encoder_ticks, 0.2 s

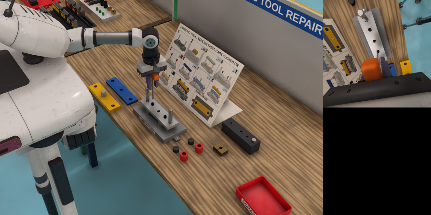R joints -83 108 84 114 71 87 -114, 642 173 173, 1 -1 -100, -99 12 -2, 21. Torso joints 661. Base. Camera -26 -871 1140, 42 62 -66, 82 -57 -1
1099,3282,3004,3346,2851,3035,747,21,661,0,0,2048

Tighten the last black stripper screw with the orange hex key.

1095,3285,3006,3346,2854,3032,479,0,661,0,0,2048
